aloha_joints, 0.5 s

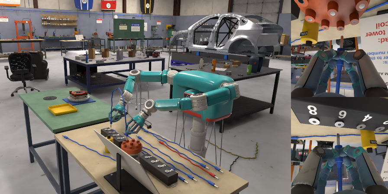R joints 71 65 -82 99 49 -40 14, 607 -285 141, 67 16 -73, 35 79 50, 6, tips 0 -5 119, 5 0 119, 0 15 121, -17 0 121. L joints 87 22 -85 67 55 -51 17, 656 1 168, 65 -20 -73, -29 83 -48, 5, tips 0 5 120, 4 0 120, 0 -14 121, -17 0 122. Torso joints 489. Base. Camera 1433 1184 803, -58 -76 -28, -80 60 2
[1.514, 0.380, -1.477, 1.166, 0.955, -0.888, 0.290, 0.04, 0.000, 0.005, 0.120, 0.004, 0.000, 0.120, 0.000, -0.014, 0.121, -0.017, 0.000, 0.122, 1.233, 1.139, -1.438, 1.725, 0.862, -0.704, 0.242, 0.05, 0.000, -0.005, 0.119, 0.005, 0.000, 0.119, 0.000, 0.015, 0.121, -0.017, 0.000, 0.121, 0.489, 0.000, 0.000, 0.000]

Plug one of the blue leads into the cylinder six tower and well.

[1.506, 0.370, -1.480, 1.152, 0.938, -0.888, 0.309, 0.00, 0.000, -0.009, 0.110, -0.018, 0.000, 0.102, -0.002, 0.009, 0.106, 0.011, 0.002, 0.103, 1.222, 1.125, -1.432, 1.712, 0.836, -0.711, 0.265, 0.00, 0.000, 0.006, 0.112, -0.015, 0.000, 0.104, -0.003, -0.008, 0.106, 0.009, -0.001, 0.105, 0.489, 0.000, 0.000, 0.000]
